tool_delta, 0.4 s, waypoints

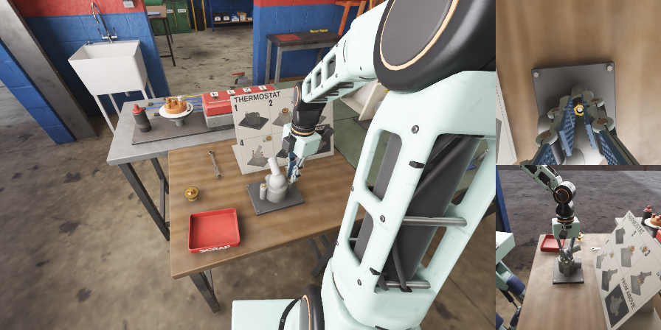R 150 500 453, 1 100 0, 45 0 -89, 12. Base. Camera 1459, 0 71 71, 100 0 0

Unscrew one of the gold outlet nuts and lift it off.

R497495500500500403510 B500500500
